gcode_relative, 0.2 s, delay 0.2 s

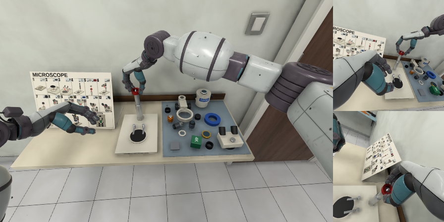R 820 115 959, 0 4 -100, 51 86 3, 33, tips 21 31 153, 33 86 155, 9 84 154. L 594 253 960, 11 -70 -70, -99 -15 0, 32, tips 21 -32 153, 33 -84 155, 9 -84 154. Base. Head -3 43. Camera 232 -4 1352, 73 -4 -68, -5 -100 0

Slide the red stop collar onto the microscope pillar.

T1 G91 G1 X0.1 Y0.0 Z-13.2 A0.0 B0.0 C0.0 S18.8
T2 G91 G1 X0.0 Y0.0 Z0.0 A0.0 B0.0 C0.0 S32.1
